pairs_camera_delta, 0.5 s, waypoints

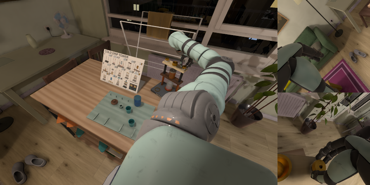R 303 -178 750, 0 69 72, 100 -5 4, 22, tips 12 21 104, 22 54 105, 5 58 105. L -562 227 17, -1 70 72, 89 33 -31, 81, tips 13 10 103, 18 -89 104, 3 -90 105. Base. Head -63 46. Camera 699, 0 -70 -72

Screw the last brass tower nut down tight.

R: position x=-1 y=+0 z=+1 rotation rx=+0.0 ry=-0.2 rz=+0.1 grip=+10 thumb thumb_x=+1 thumb_y=-4 thumb_z=+0 index index_x=-2 index_y=+7 index_z=+0 middle middle_x=+0 middle_y=+4 middle_z=+0 | L: position x=+1 y=+0 z=+0 rotation rx=+0.1 ry=+0.3 rz=-0.2 | base forward=+0 left=+0 turn_left=+0.0 | head pan=+0.1 tilt=+0.0
